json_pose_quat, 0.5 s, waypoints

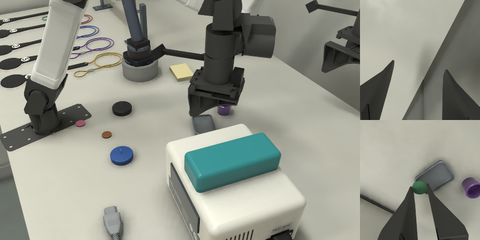R 287 -47 67, 0 0 -100, -54 84 0, 21. L 396 294 109, -1 -3 -100, 0 100 -3, 75. Camera 747 -457 536, -60 49 -63, 62 78 1
{"right": {"position": [0.287, -0.047, 0.067], "rotation": [0.002, 0.282, -0.960, 0.000], "gripper": 0.021}, "left": {"position": [0.396, 0.294, 0.109], "rotation": [0.005, 0.002, -1.000, 0.015], "gripper": 0.075}}

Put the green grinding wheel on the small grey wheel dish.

{"right": {"position": [0.288, -0.014, 0.039], "rotation": [0.007, 0.304, -0.953, 0.006], "gripper": 0.019}}
